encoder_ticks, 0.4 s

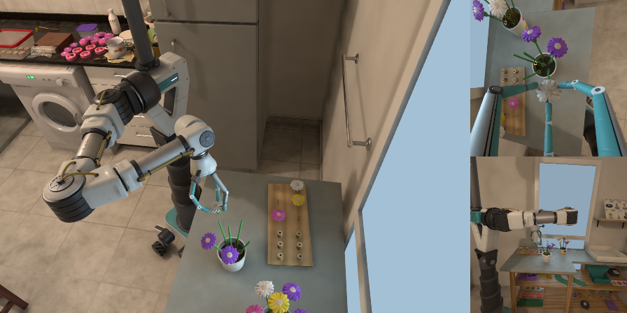R joints 99 52 -92 130 -102 92 73, 420 -163 225, 32 -9 -94, -95 -8 -31, 50, tips 0 -31 199, 27 16 199, -27 16 199. Torso joints 448. Base. Camera 907 -568 1127, -47 50 -73, 76 65 -5
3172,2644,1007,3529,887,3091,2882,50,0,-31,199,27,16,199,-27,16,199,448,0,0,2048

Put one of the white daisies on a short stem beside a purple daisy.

3170,2662,1005,3523,879,3086,2860,35,0,-18,197,12,7,195,-12,6,195,448,0,0,2048
